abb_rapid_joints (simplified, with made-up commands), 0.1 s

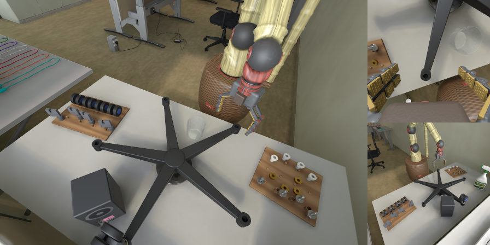R joints -32 -4 30 111 -1 43 33, 401 228 185, 0 -2 -100, 0 -100 2, 132. Torso joints 184. Base. Camera 851 361 679, -48 -41 -78, -70 71 6
MoveAbsJ [-32.1,-3.6,29.9,111.0,-1.2,42.7,33.1], v10, fine, tool0;
g_MoveTo 132.0;
Set_torso [183.7];
Set_base [0.0,0.0,0.0];

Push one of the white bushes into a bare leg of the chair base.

MoveAbsJ [-39.2,-0.4,28.9,107.0,0.1,44.4,39.1], v400, fine, tool0;
